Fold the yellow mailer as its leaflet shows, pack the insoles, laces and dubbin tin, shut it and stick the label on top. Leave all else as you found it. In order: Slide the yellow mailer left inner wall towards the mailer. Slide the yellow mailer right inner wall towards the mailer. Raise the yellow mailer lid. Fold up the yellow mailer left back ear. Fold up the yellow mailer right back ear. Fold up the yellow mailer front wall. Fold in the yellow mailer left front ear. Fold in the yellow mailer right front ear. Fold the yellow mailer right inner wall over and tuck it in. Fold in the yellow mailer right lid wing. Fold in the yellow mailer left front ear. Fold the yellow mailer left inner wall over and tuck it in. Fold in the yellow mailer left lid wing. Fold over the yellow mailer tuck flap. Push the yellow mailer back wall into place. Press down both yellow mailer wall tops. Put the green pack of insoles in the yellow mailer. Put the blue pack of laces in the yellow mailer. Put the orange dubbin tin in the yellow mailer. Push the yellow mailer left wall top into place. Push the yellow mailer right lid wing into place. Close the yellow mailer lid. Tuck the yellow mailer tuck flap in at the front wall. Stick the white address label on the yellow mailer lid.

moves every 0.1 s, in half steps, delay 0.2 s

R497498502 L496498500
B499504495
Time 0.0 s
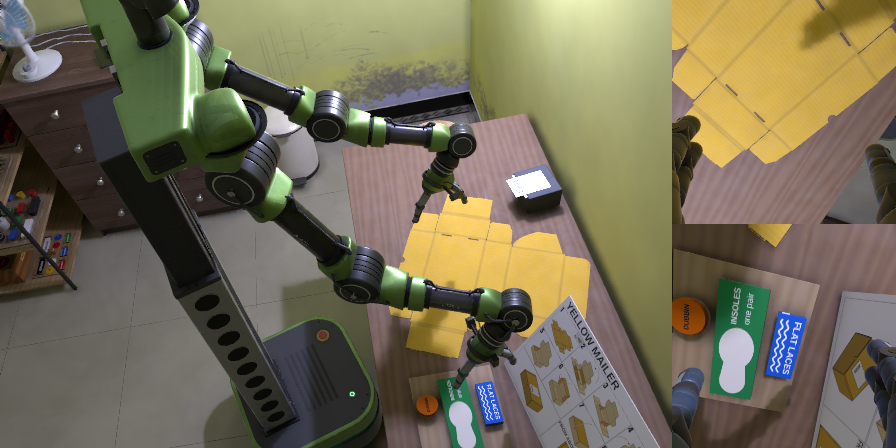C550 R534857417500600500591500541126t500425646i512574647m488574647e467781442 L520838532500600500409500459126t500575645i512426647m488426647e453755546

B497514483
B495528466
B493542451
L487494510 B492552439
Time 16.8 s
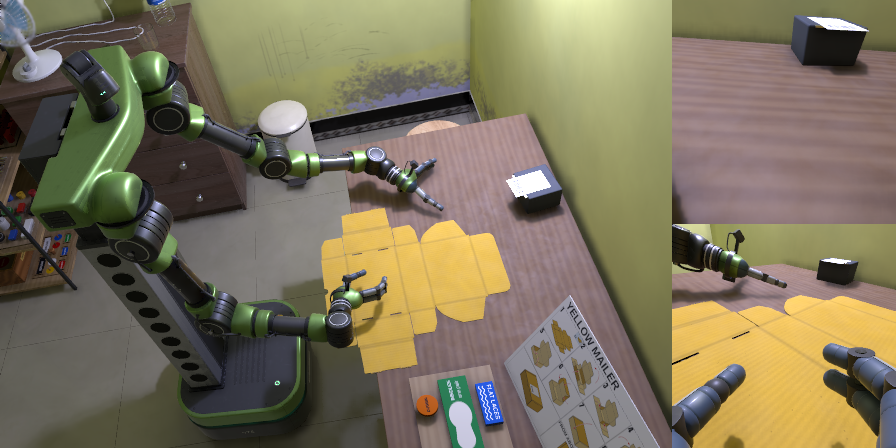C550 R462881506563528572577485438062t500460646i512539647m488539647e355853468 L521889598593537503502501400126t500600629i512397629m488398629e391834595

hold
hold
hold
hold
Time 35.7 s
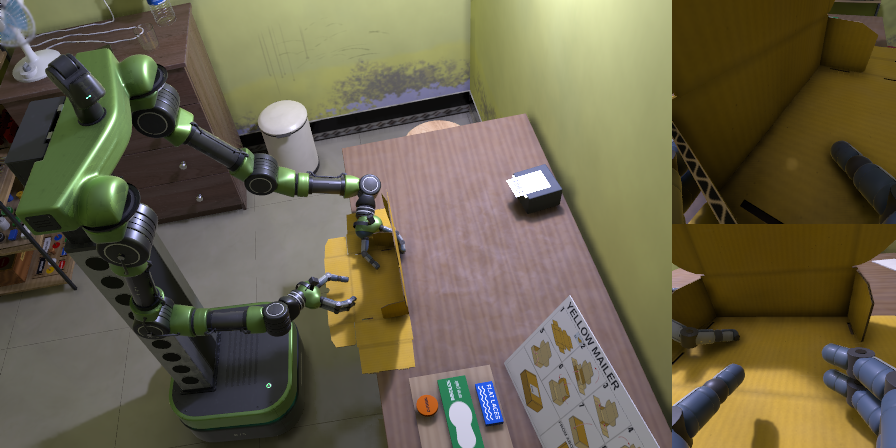C550 R437885501593527523524500403063t500459646i512539646m488539647e309850470 L479890532548538421413509452076t500547646i512453647m488454646e387836582

R398578523
R434584521
R467568514 Lt500504500
R486540508
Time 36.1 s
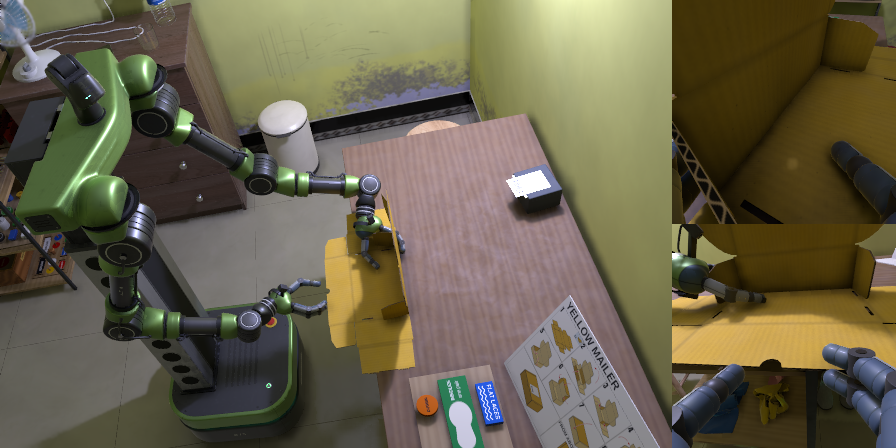C550 R421896504594524523524500403063t500459646i512539646m488539647e296845466 L479890532548538421413510452076t500547646i512454647m488454646e387836582

hold
hold
hold
R530498504
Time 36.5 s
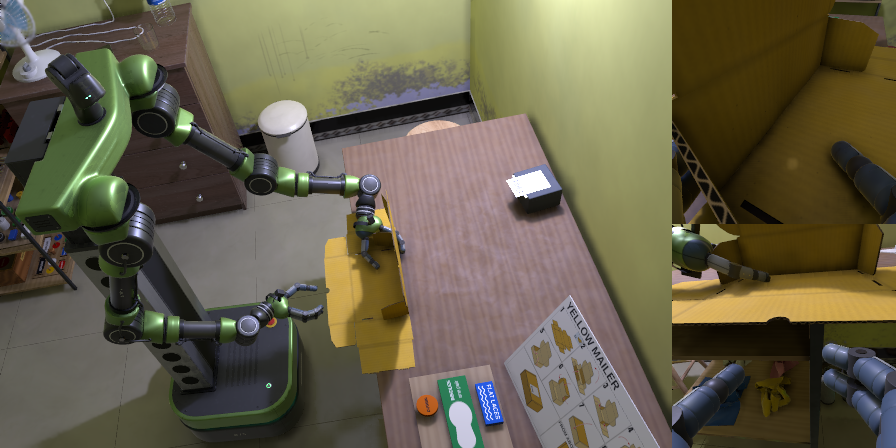C550 R420901505594524524524500403063t500459646i512539646m488539647e297845465 L479890532548538421413510452076t500547646i512454647m488454646e387836582

R556494506499500503500
R561468507496500514500
R546442504493498529500
R534422504489498545500 Lt500504500i500502500
R535418501486500556500
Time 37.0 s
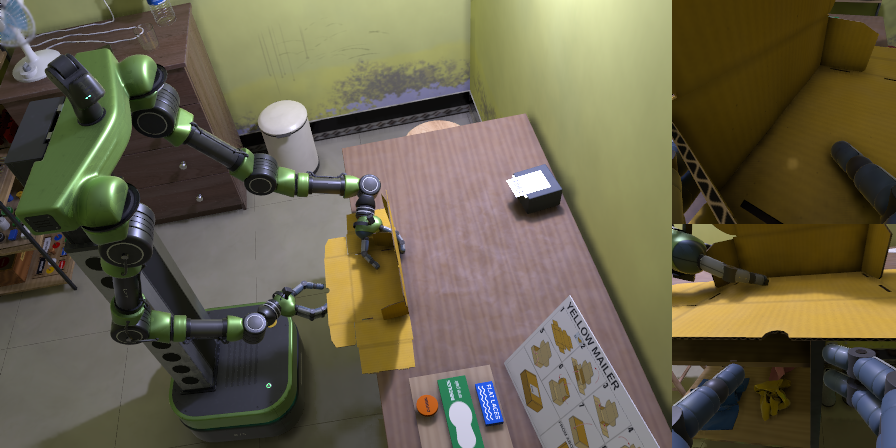C550 R427898507593528524525500403063t500459646i512539646m488539647e302847466 L479890532548538421413509452076t500547645i512454647m488454646e387836582

R551422501483500560500
R566430500483500560500i500499501
R581446501485500554500 Lt500505500
R591464502487500546500
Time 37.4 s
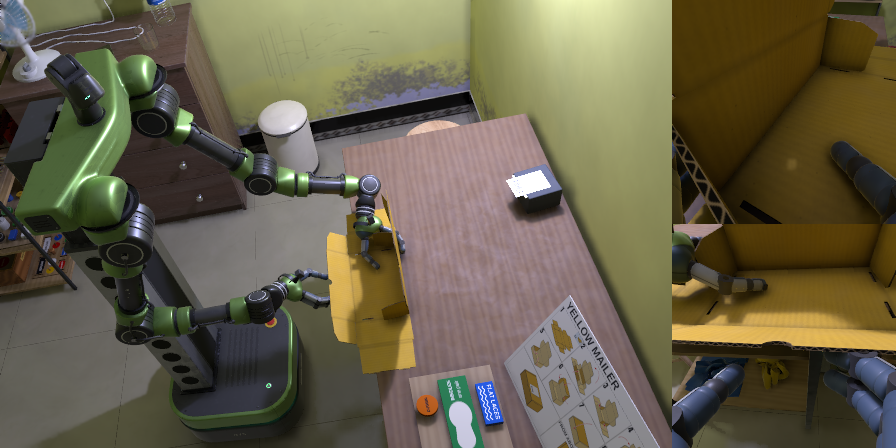C550 R434885507576561520525501403063t500459646i512539646m488539647e311850467 L479890532548538421413510451076t500547645i512454647m488454646e387836582

R592486504488500536500
R585506505491500528500
R564512503495500519500
R536510503i500503501
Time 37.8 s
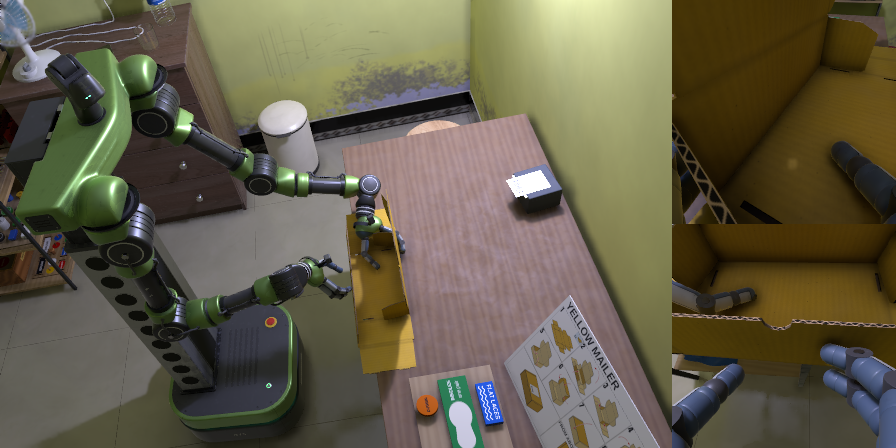C550 R447881507561578515524500403062t500459646i512537647m488539647e336854470 L479890532548538421413510451076t500547645i512454647m488454646e387836582

R501500497499498498500i500504501
R466492489503498489500i500505501
R433494471505498481500
R407502449510500476500i500506500
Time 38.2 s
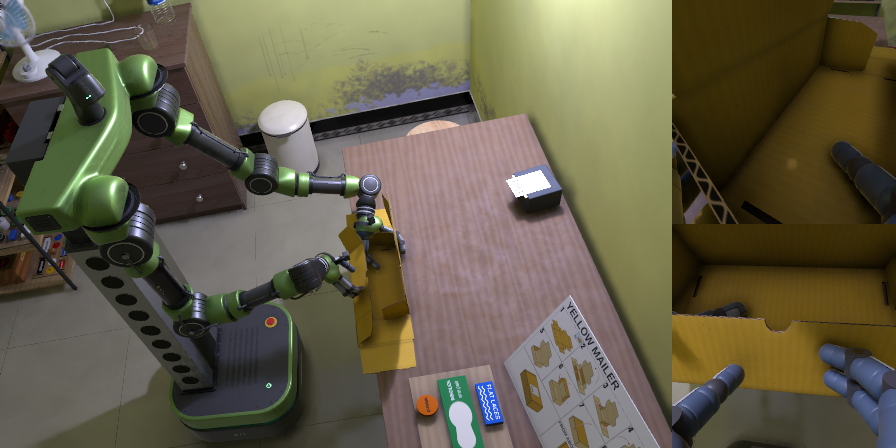C550 R451881507558580514524500403062t500459646i512537647m488539647e339854471 L479890532548538421413509451076t500547645i512454647m488454646e387836582

R403516424511504478500
R414528404511506482500
R447530381509508488500i500499500
R485520362508510493500i500497500
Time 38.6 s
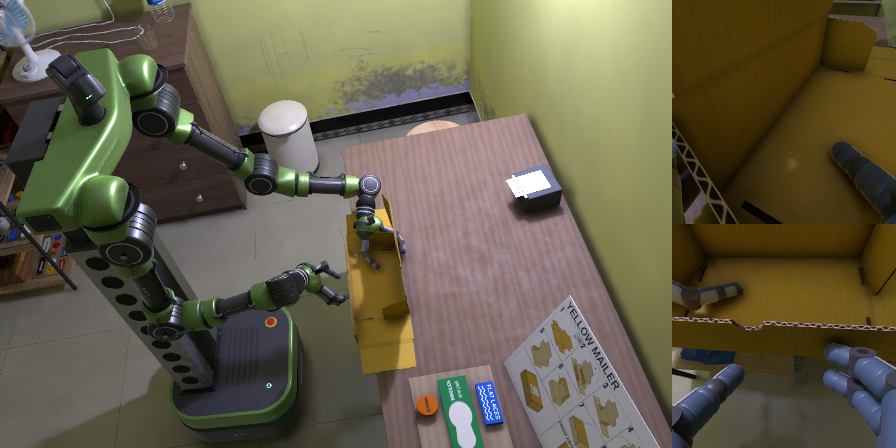C550 R437882498567572517523502403064t500459646i512542647m488539647e316852471 L479890532548538421413510451076t500547645i512454647m488454646e387836582

R514510348506510499500
R529504342504510500500
R530506357503508501500
R530508385
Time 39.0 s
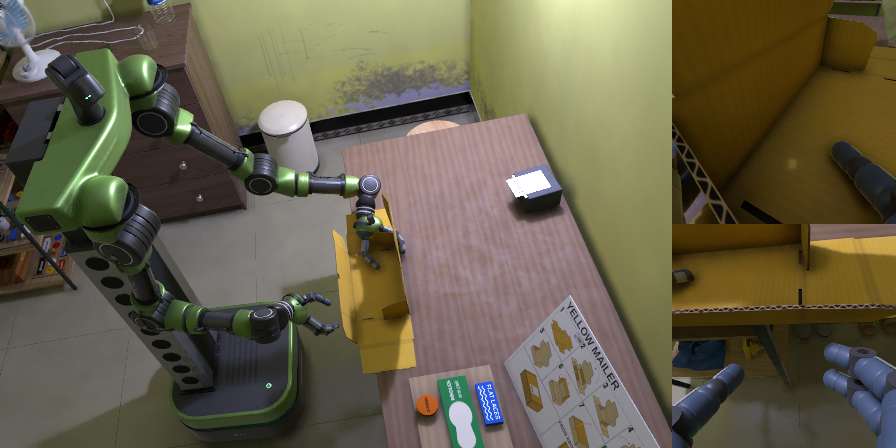C550 R435885471571569517517507402063t500459646i512540647m488539647e320852478 L479890532548538421413510451076t500547645i512454647m488454646e387836582

R524506425
R514504460 Lt500505501
hold
hold
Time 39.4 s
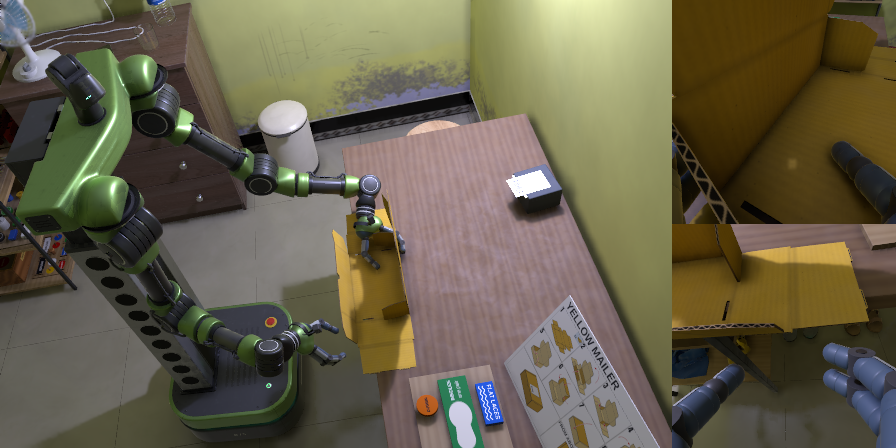C550 R440886455571569516515507401063t500459646i512539647m488539647e330854475 L479890532548538421413509451076t500547645i512454647m488454646e387836582

Li500501500
hold
R512494500 Lt500505500
R530484500
